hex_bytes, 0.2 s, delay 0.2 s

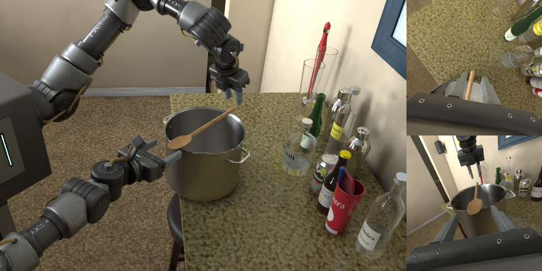R -66 651 805, 56 17 81, 82 0 -57, 73. L 128 620 1034, 25 93 28, 75 0 -66, 33. Camera 865, 3 60 80, 100 -5 0

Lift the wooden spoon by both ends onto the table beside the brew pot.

8008018008008008005617FC801809800800800B41
